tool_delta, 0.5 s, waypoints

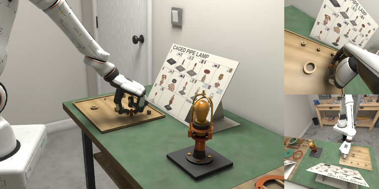R -49 535 1205, 0 100 0, 98 0 19, 3, tips 25 48 154, 26 84 157, 9 61 92, -14 58 82, -30 58 75. Camera 554, 0 35 94, 100 1 0

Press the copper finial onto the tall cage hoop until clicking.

R469511425500500507497t501507498i501493497m500503497r500502497l500501498
